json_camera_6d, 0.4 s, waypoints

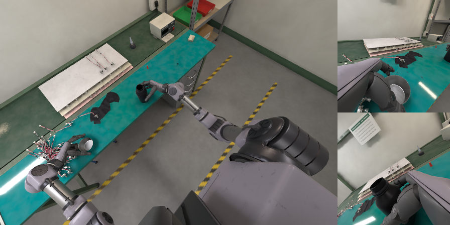R -163 -127 754, -84 52 16, -46 -83 32, 96, tips 15 -10 124, 26 103 125, 5 104 125, -16 104 122, -39 98 105. L -476 184 681, 54 -3 84, 53 79 -31, 96, tips 15 12 123, 26 -105 124, 5 -106 125, -11 -40 66, -27 -38 59. Base. Camera 740, 0 -36 -93
{"right": {"position": [-0.163, -0.127, 0.754], "rotation": [-0.305, -0.198, -0.932, -0.455, -0.829, 0.325], "gripper": 0.096, "thumb": [0.015, -0.010, 0.124], "index": [0.026, 0.103, 0.125], "middle": [0.005, 0.104, 0.125], "ring": [-0.016, 0.104, 0.122], "little": [-0.039, 0.098, 0.105]}, "left": {"position": [-0.476, 0.184, 0.681], "rotation": [0.660, -0.610, -0.438, 0.528, 0.792, -0.308], "gripper": 0.096, "thumb": [0.015, 0.012, 0.123], "index": [0.026, -0.105, 0.124], "middle": [0.005, -0.106, 0.125], "ring": [-0.011, -0.040, 0.066], "little": [-0.027, -0.038, 0.059]}, "base": [0.000, 0.000, 0.000]}

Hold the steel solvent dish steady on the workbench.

{"right": {"position": [-0.176, -0.119, 0.756], "rotation": [-0.307, -0.197, -0.931, -0.454, -0.830, 0.325], "gripper": 0.096, "thumb": [0.015, -0.011, 0.123], "index": [0.026, 0.103, 0.125], "middle": [0.005, 0.103, 0.125], "ring": [-0.016, 0.104, 0.122], "little": [-0.039, 0.098, 0.105]}, "left": {"position": [-0.470, 0.184, 0.692], "rotation": [0.660, -0.611, -0.437, 0.528, 0.791, -0.308], "gripper": 0.096, "thumb": [0.015, 0.012, 0.123], "index": [0.026, -0.105, 0.124], "middle": [0.005, -0.106, 0.125], "ring": [-0.011, -0.040, 0.066], "little": [-0.027, -0.038, 0.059]}, "base": [0.000, 0.000, 0.000]}
